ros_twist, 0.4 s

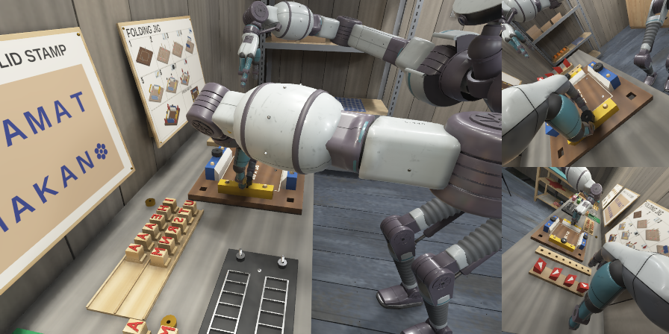R 716 -461 210, 0 1 -100, 49 87 1, 83, tips 21 -13 152, 21 128 153, 9 55 93. L 803 45 70, -1 -1 -100, 50 87 -2, 14, tips 25 -35 153, 26 -82 155, 9 -56 79. Camera 893 695 479, -14 -86 -50, -99 15 1

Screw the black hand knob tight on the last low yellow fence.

right_twist: {linear: {x: 0.000, y: 0.000, z: 0.000}, angular: {x: 0.00, y: 0.00, z: 0.00}}
right_gripper: {position: 0.061}
right_thumb: {thumb_x: 0.001, thumb_y: 0.033, thumb_z: 0.001}
right_index: {index_x: 0.000, index_y: -0.034, index_z: 0.002}
right_middle: {middle_x: 0.000, middle_y: 0.000, middle_z: 0.000}
left_twist: {linear: {x: 0.000, y: 0.000, z: 0.000}, angular: {x: 0.00, y: 0.00, z: 0.00}}
left_gripper: {position: 0.016}
left_thumb: {thumb_x: 0.005, thumb_y: 0.033, thumb_z: 0.008}
left_index: {index_x: -0.003, index_y: -0.038, index_z: 0.010}
left_middle: {middle_x: 0.000, middle_y: 0.000, middle_z: 0.000}
